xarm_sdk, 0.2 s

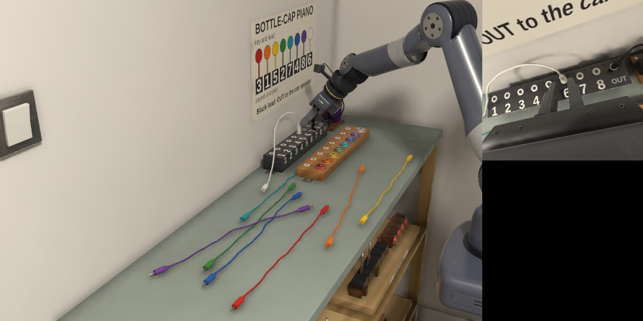R 648 -264 909, 64 -1 -77, -1 -100 1, 20. Base. Camera 30 1211 1467, 46 -80 -40, -87 -49 -2
arm.set_servo_cartesian([647.9, -264.4, 909.4, 179.6, -39.5, -0.5])
arm.set_gripper_position(152)
base.move(0.0, 0.0, 0.0)

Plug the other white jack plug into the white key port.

arm.set_servo_cartesian([631.1, -263.9, 949.9, 181.0, -38.4, -2.9])
base.move(0.2, -0.2, 0.0)
